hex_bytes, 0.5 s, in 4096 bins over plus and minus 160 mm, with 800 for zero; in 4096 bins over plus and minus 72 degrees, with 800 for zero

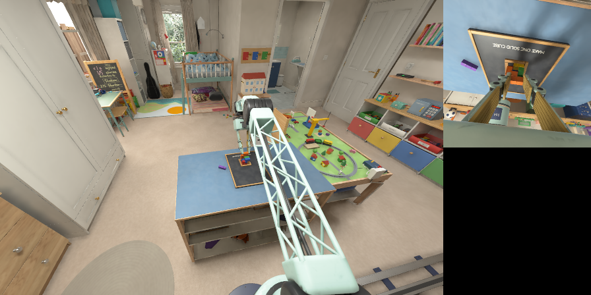R 182 720 884, 12 79 -60, 98 0 19, 37. Camera 816, 0 62 79, 100 0 0

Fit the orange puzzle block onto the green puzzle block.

84D805879800800800D8D
